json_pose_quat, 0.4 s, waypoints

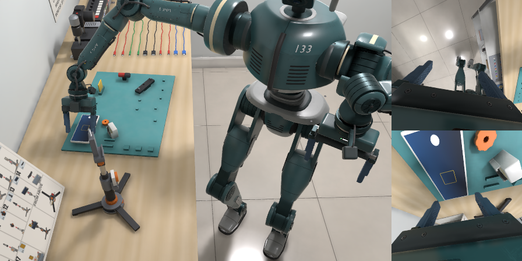R 418 -594 59, 42 22 -88, -45 89 1, 84. L 387 253 372, 0 0 -100, 0 -100 0, 110. Base. Camera 1003 269 1025, -59 -37 -71, -53 85 0
{"right": {"position": [0.418, -0.594, 0.059], "rotation": [0.239, -0.225, 0.943, 0.061], "gripper": 0.084}, "left": {"position": [0.387, 0.253, 0.372], "rotation": [0.000, -1.000, -0.001, 0.000], "gripper": 0.110}, "base": [0.000, 0.000, 0.000]}

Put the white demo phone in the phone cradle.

{"right": {"position": [0.414, -0.600, 0.045], "rotation": [0.238, -0.220, 0.944, 0.061]}}
